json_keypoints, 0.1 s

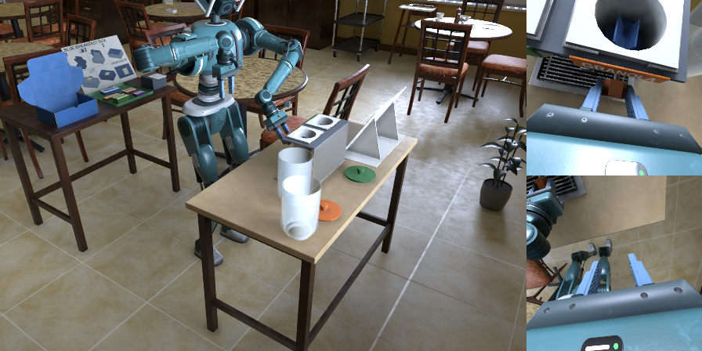R 329 -279 391, 0 1 -100, 4 -100 -1, 49. L 511 -97 167, 62 4 -79, 5 -100 -1, 39. Base. Camera 1453 -1542 1009, -51 69 -51, 80 60 1
{"right": {"points": [328.8, -279.2, 510.7, 327.6, -243.9, 390.9, 330.3, -313.1, 390.5]}, "left": {"points": [437.3, -101.2, 261.4, 512.4, -126.1, 166.6, 509.8, -67.6, 167.2]}, "base": [0.0, 0.0, 0.000]}

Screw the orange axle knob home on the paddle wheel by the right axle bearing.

{"right": {"points": [329.0, -279.2, 510.6, 327.8, -243.9, 390.8, 330.5, -313.1, 390.4]}, "left": {"points": [446.4, -101.0, 261.7, 520.8, -106.8, 167.1, 519.9, -86.5, 167.3]}, "base": [-0.2, 0.0, 0.000]}
